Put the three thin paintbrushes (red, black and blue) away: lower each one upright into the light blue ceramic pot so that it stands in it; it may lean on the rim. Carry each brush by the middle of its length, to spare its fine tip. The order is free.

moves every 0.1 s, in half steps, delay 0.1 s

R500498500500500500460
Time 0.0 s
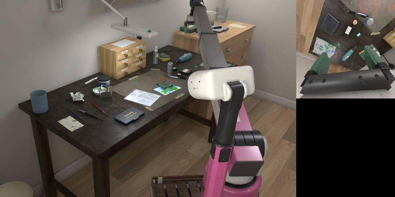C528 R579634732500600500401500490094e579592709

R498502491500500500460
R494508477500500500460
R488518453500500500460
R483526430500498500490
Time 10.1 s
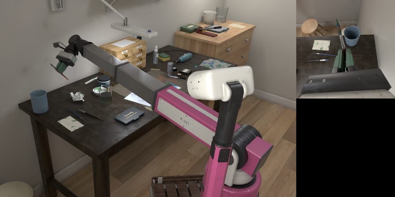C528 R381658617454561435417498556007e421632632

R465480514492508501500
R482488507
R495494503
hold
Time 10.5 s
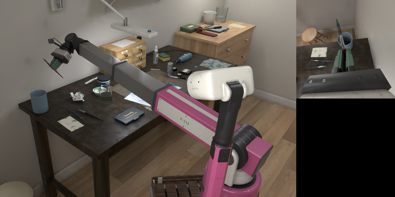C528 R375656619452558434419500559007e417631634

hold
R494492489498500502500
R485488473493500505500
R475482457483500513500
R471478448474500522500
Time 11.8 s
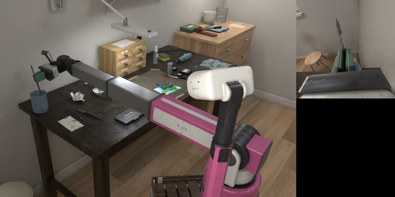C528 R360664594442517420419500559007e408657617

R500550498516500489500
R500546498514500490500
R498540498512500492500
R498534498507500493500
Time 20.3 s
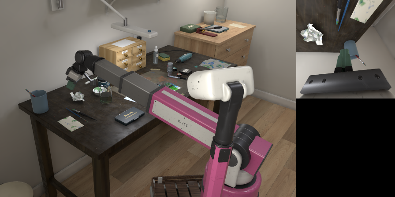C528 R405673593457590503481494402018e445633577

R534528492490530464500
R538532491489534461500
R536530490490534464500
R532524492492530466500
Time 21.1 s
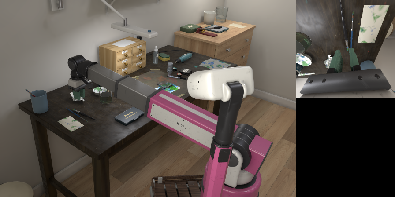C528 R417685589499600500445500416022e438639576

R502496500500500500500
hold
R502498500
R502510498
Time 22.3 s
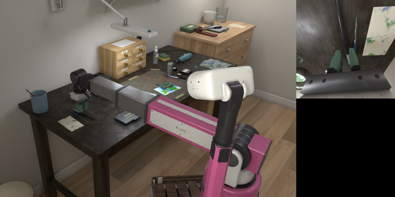C528 R418704588499600500444499417022e439657574

R502518502
R502510500
hold
hold
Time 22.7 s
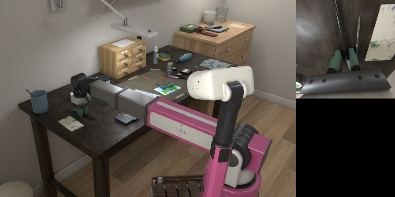C528 R418708588499600500444499417022e439660574

R502498502500502500478
hold
R500498500500500500500
hold
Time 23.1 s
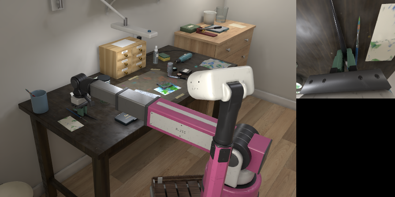C528 R418708588500600500443500418011e439660574

hold
hold
R502482502
R502464502
R498440502502498502500
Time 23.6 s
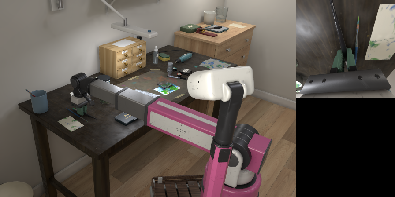C528 R418705588500600500443500418011e439657574

R491422502502492509500
R482414507504482521500
R472414511508470532500
R459418513511464539500
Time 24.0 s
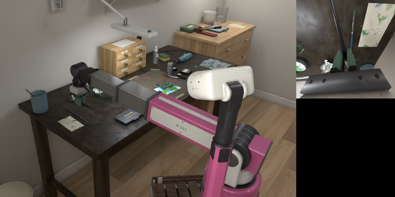C528 R414688589486599502454496411011e442643574

R450424515511464541500
R442430518511464541500
R437436519511464541500
R435438521511464541500
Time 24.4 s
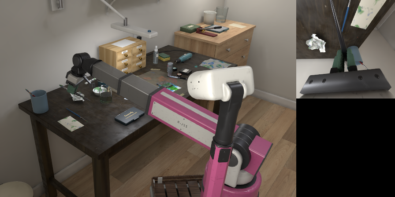C528 R402674593457590502482494402011e443634577

R435440521509464540500
R439444519508468536500
R448452517506474532500
R459462513506482521500
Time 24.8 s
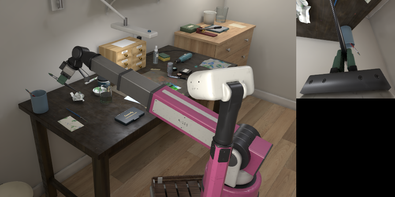C528 R389662597436576495506498400011e440630584

R470472509504490511500
R485482505
hold
hold
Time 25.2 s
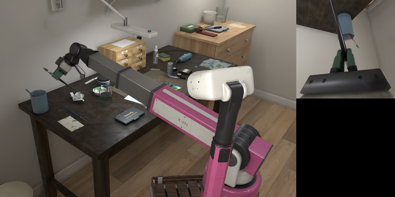C528 R385659598432573493510501401011e438628586

hold
R490492498499500506500
R476486498498500512500
R466482498498500524500
R462480497496500534500
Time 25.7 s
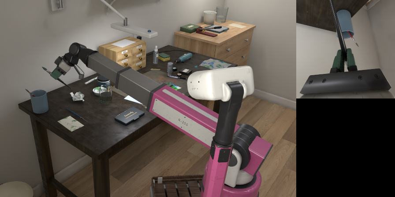C528 R381657597428569493510500401011e436629586

R458478496494500544500
R454476496494500552500
R450476495494500556500
R450484497494500554500
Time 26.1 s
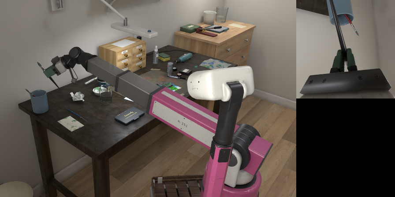C528 R372653596410541490511500401011e435638586

R447504498494500542500
R448526496496500530500
R462544497
R480558498500500502500
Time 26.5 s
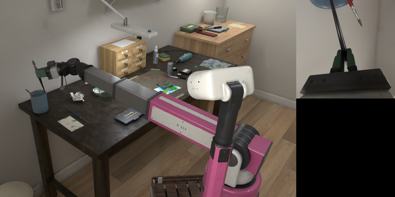C528 R360656595402515490511500401011e428652586

R492560499500500490500
R496556499501500484500
R498548500501500482500
R498544500501500484500
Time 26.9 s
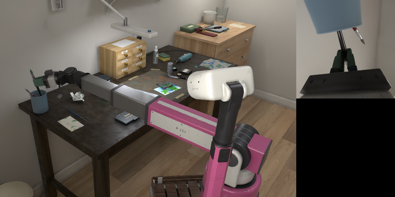C528 R358669595403522490510500401011e426659586

R498540500503500486500
R500534500502500490500
R500526500501500494500
R500520500
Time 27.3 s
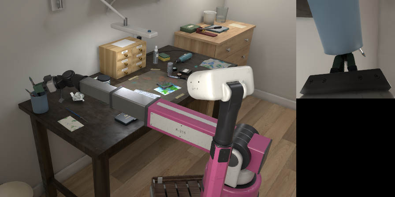C528 R358678595405531490510500401011e424663586

hold
R502500502
hold
R502498500
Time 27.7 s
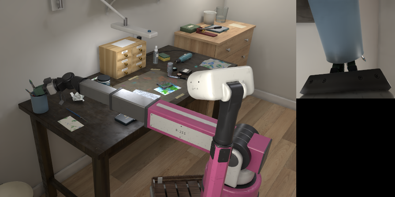C528 R357680595406531490510500401011e424665586

hold
hold
R502496500500500500510
R502496500500500500506
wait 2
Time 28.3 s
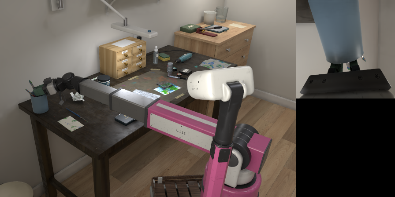C528 R357680595406531490510500401018e424665585

R506490501
R512476502
R531464500498502498500
R552454495497504493500
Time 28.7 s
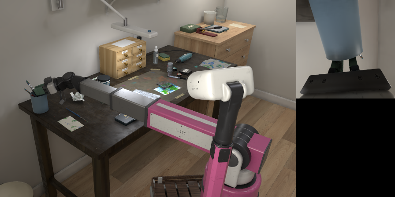C528 R359677595406531490510500401017e427661585

R565460490493510482497
R567478488490518468500
R565496488486526457500
R564510485484528452500
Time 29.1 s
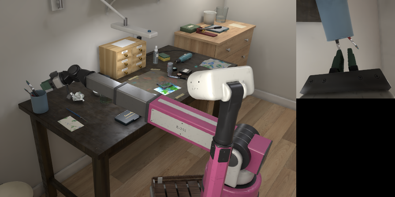C528 R372671593412547497500493400014e436649579

R564516485484528452500
R564518485484528452500
R566518484484528454500
R566520484486528455500
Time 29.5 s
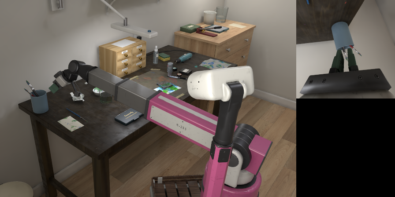C528 R387676589436577507473486405014e439641572

R566518482486528453500
R564518481484528452500
R565516479484528452500
R565516479484528454500
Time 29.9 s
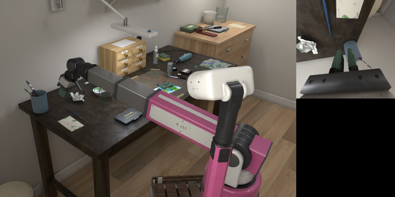C528 R399680585463593508452489413014e438638568

R563516479484526456500
R558514482485522461500
R552512485489516470500
R543510486493510480500
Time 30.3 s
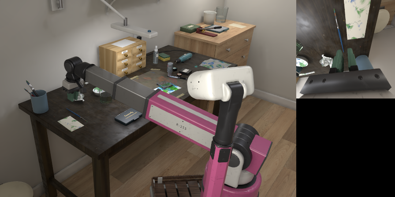C528 R412683581494600502435497424014e436638567

R530506489496506489500
hold
R504498501
hold
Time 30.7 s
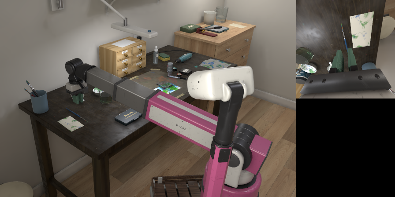C528 R417685579501600500432500426014e438639567

hold
R497508506500498502506
R492520513
R487540518
R484554519502498500500
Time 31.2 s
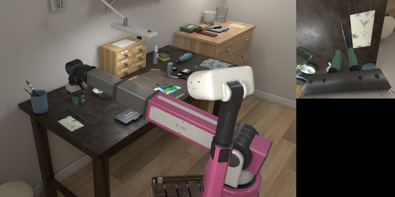C528 R416688581500600500433500426020e436643569

R489564516
R494564509500498500500
R499554504
R500540502
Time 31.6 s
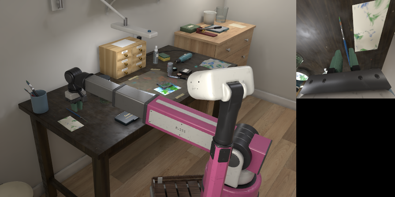C528 R413702584500600500434500425020e434655570

R502528502
R502520500
R502510500
hold
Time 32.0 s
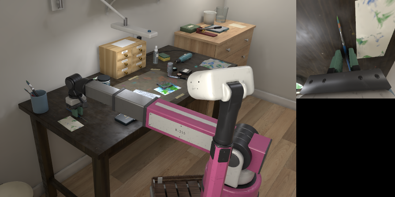C528 R413708584500600500434500425020e434660570

hold
R502498500500500502480
hold
hold
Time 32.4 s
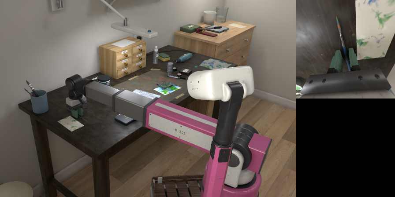C528 R413708584499600500434499425005e435660570

hold
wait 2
R500482500
R500464502
R499442504498504500500
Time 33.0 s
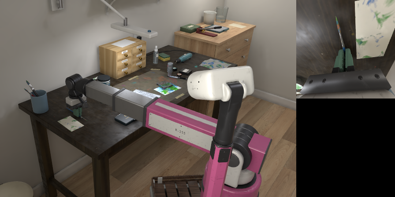C528 R413705584499600500434500425005e434657570

R497426506494510501500
R493430505484526501500
R491440506475538502500
R488450510471544503500
